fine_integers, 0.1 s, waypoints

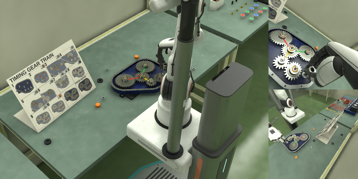R 370 -328 101, 4 3 -100, 100 -5 4, 19, tips 21 46 176, 34 84 178, 8 88 178, -14 62 80, -31 60 72. Base. Camera -569 937 1322, 51 -54 -67, -73 -68 0
36975,-32838,10144,22656,21644,735,1902,2075,4562,17612,3374,8436,17791,829,8753,17761,-1409,6153,7969,-3106,5971,7247,0,0,0

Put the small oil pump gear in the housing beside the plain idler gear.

36948,-32791,8848,22879,21526,466,415,2284,7979,16309,3061,6769,17192,756,6798,16823,-1445,6100,8008,-3043,5973,7251,-1,2,0
